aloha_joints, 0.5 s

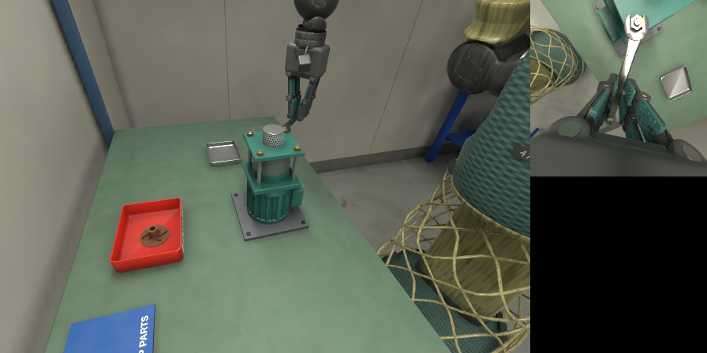R joints 164 -1 -18 131 10 -34 120, 525 -348 982, 1 -1 -100, 57 -82 2, 14. Torso joints 549. Camera 869 151 1234, -37 -70 -61, -90 43 5
[2.868, -0.024, -0.306, 2.287, 0.169, -0.589, 2.102, 0.12, 0.549]

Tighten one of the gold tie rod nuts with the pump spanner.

[2.867, -0.058, -0.305, 2.296, 0.225, -0.618, 2.175, 0.00, 0.549]
